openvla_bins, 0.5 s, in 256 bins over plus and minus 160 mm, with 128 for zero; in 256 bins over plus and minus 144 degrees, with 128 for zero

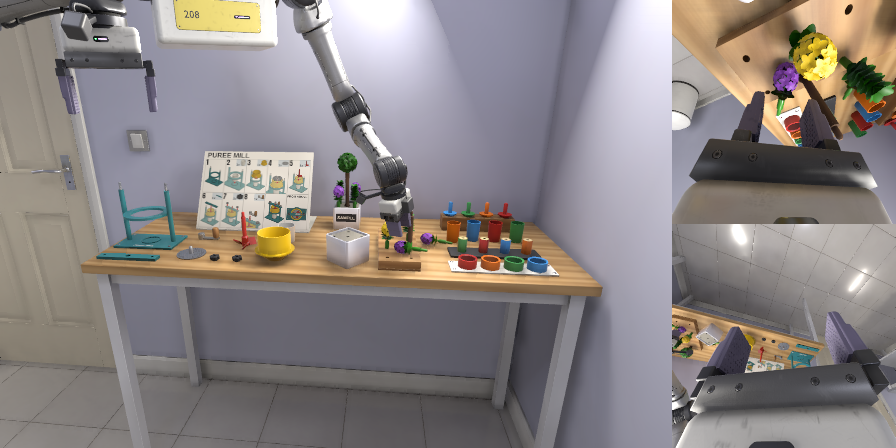R -330 -178 606, 1 95 32, -91 14 -38, 94. L 183 9 1165, 23 86 46, 55 -51 66, 46. Base. Camera 503, -1 -95 -32

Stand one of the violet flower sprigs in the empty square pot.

128 128 128 128 128 128 255 129 132 130 128 128 128 124 128 128 128
